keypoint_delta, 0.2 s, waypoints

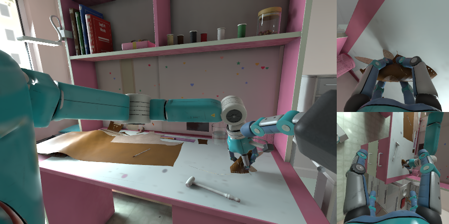R 128 105 125, -10 66 75, 79 -40 46, 126, tips 0 -73 123, 72 0 123, 0 72 123, -72 0 123. L 252 303 500, 33 92 21, -17 27 -95, 14, tips 0 18 123, 10 0 123, 0 -10 123, -9 0 123. Camera 345, -1 22 97, 100 4 0

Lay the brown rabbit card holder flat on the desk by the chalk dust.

R500500500500500500500500500 L499515501501498504500500496t500500500i498500499m500502499r501500500
